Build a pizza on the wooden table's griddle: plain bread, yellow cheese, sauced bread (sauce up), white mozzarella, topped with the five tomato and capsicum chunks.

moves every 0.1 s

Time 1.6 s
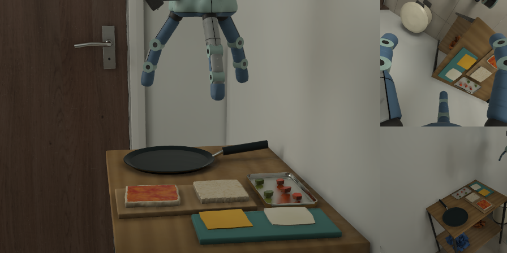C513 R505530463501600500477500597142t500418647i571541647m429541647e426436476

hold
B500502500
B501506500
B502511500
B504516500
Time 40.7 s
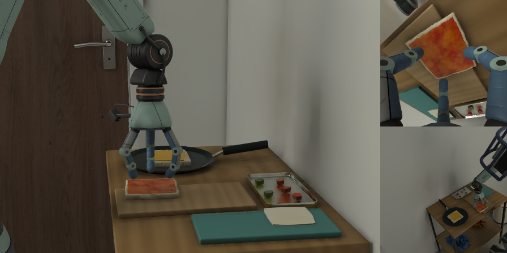C513 R479595562501599489581505558069t500457647i537521647m463521647e428469539

R499500510490500499500
R499505512487500498500
R499510512487500498500
R499515508490500499500
R500516503495500500500
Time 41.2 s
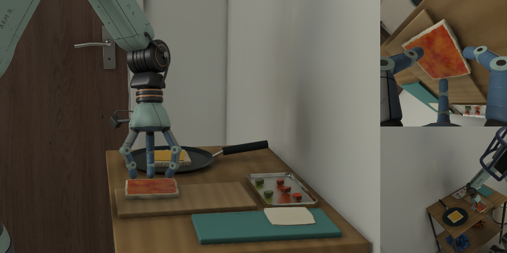C513 R479597567504595470581514556069t500457647i537521647m463521647e434474548

R500512498498500500500
R500506496i499500500
R500503496499500500500t500504499i495497499m505497499
R500501498498500500500t500505500i496498500m504498500
R500500499496500499500t500505500i496498500m504498500
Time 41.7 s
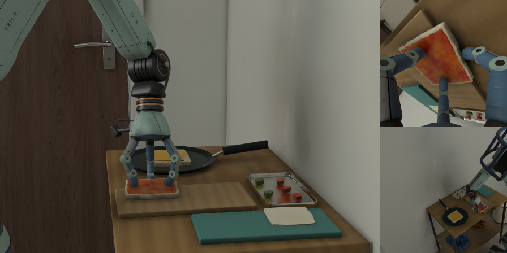C513 R479602566503594466581517555065t500459646i535520646m465520646e437476550

R500499499496500499500t500501500i498499500
R500498500497500500500t500503499i495497499m505497499
R500496499t500505500i496498500m504498500
R500495499499500500500t500504500i496498500
R500494499498500500500t500508501i497498501m503498501
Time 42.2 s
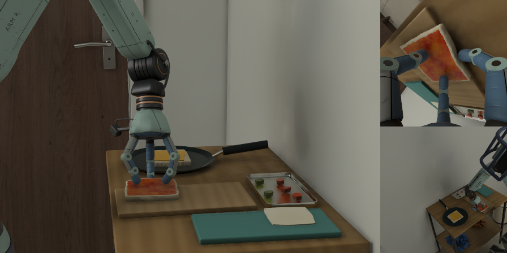C513 R479600565504592461582519554052t500466646i530517646m471517646e437476551

R501494499t500504500i496498500m503498500
R501494499499500500500t500509500i491495500m508495500
R500494499t500502499i496497499m504498499
R500495499t500503499i495497499m504498499
R500496499t500504500i496497500m504498500
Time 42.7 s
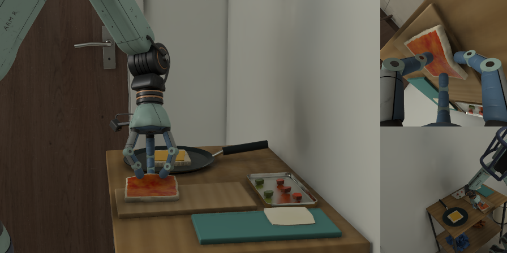C513 R479597565504591460582520554038t500473646i523513646m477513646e436475550

R500497499t500509501i491495501m508495501
R500497499t500510501m508495501
Rt500502499i495498498m504498499
R500498499t500504500i495497499m504498500
R500497499t500505500i495497500m504498500
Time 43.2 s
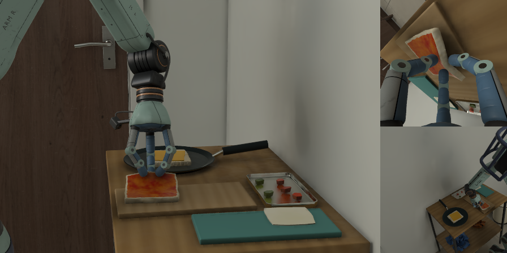C513 R479596564504591459582520554020t500481646i515509646m485509646e435475549

R500495498t500504501i497498501
R500493496t500505500i496498500m505497500
R501489490t500502499i497498498m503498499
R501484485t500504498i494496497m505497497
R501481483t500504498m505497497
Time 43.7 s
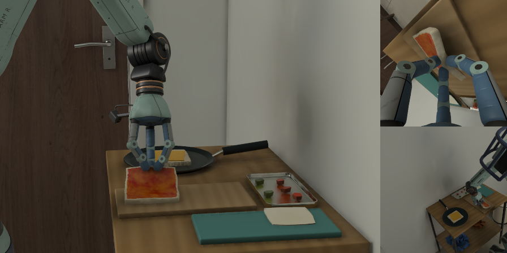C513 R479591561504591460582520554010t500487647i511507647m489506647e431472545

R502479482i495497498m504498498
R503475480
R502471478
R502471480
R501475484
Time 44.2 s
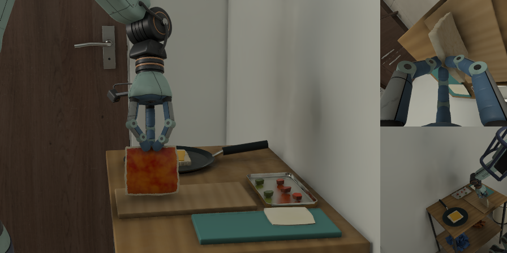C513 R481576549504592460582520554006t500489646i510506646m490505646e421466536

R501487492
R501496498
hold
hold
hold
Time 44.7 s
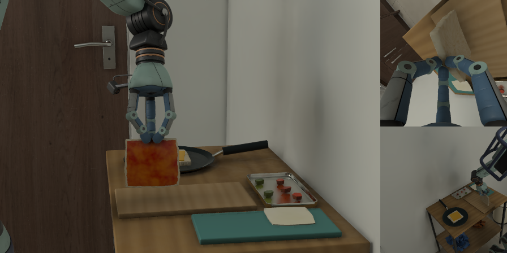C513 R481573547504591459582520554006t500489646i510505646m491505645e419466534

hold
hold
hold
hold
hold
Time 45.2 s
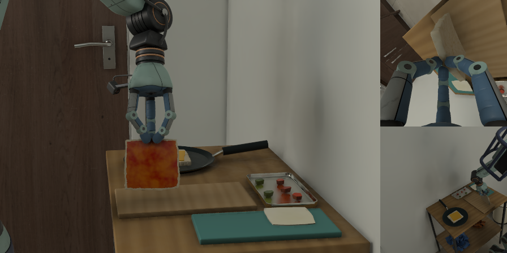C513 R481573547504591459582520554006t500489646i510505646m491505645e419466534

hold
hold
hold
hold
hold
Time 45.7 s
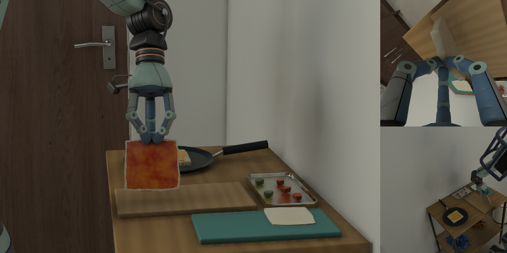C513 R481573547504591459582520554005t500489646i509505646m491505645e419466534

hold
hold
hold
hold
hold
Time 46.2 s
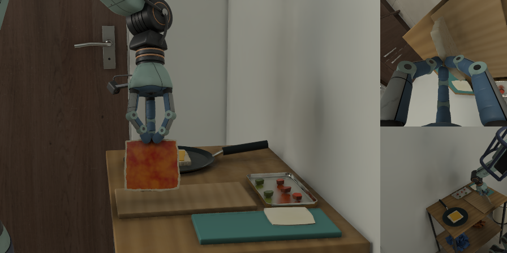C513 R481573547504591459582520554005t500489646i509505646m491505645e419466534

hold
hold
hold
hold
hold
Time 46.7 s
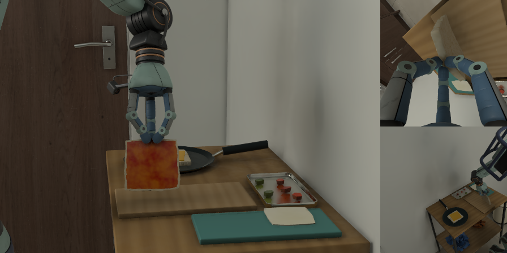C513 R481573547504591459582520554005t500489646i509505646m491505645e419466534

R500499502
R501497513
R503494527500499500500
R505493540
R506492548
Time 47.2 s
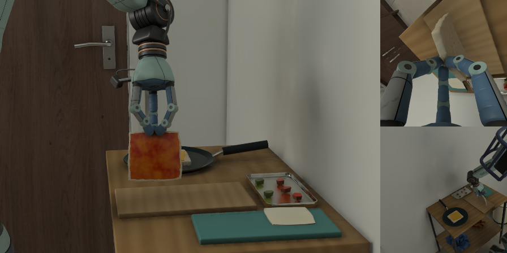C513 R482570558505591459581520555005t500489646i509505646m491505645e422467538

R506494551500499500500
R505497552
R505499553501499500500
R506501551
R506501549500499500500
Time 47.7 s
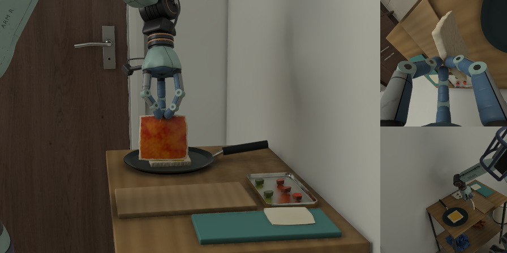C513 R485568584505591459580520556005t500489646i509505646m491505645e432474553

R505502546
R505502540501499500500
R504502536
R503505530
R502510524
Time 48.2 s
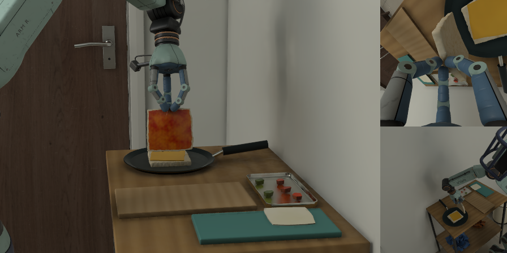C513 R487570608505591459580521557005t500489646i509505646m491505645e437484567

R501517517
R500521513500499499500
R498521519497499499500
R496518529495500499500
R495520533494500499500
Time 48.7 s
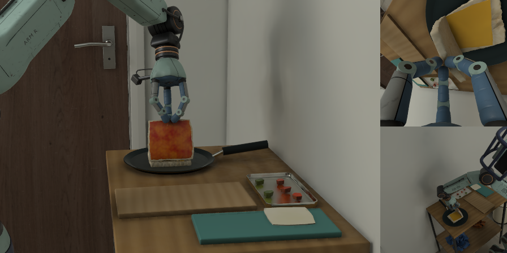C513 R487580620506589456580522556005t500489646i509505646m491505645e440494579

R495524531493500499500
R497525525493500499500
R498525520494500499500
R498522513496500499500
R498518508497500499500
